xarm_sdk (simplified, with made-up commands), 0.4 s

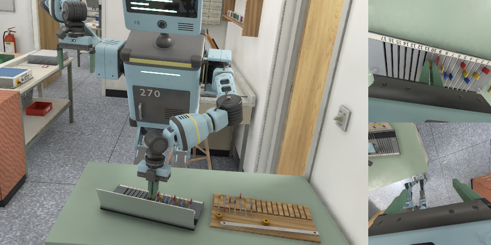R 365 -293 1170, 0 0 -100, 0 -100 0, 110. L 555 57 778, 2 0 -100, 15 99 0, 5. Base. Camera 1640 227 1477, -93 -7 -35, -10 99 8
right.set_servo_cartesian([364.6, -292.8, 1170.4, -180.0, -0.1, 0.0])
right.set_gripper_position(850)
left.set_servo_cartesian([554.6, 56.6, 777.7, -180.0, 1.0, 171.2])
left.set_gripper_position(39)
base.move(0.0, 0.0, 0.0)

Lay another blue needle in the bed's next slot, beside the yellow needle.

right.set_servo_cartesian([364.6, -292.7, 1170.6, -180.0, -0.1, 0.0])
left.set_servo_cartesian([555.3, 63.2, 820.2, -179.9, 1.0, 171.3])
left.set_gripper_position(58)
base.move(0.1, 0.0, 0.0)
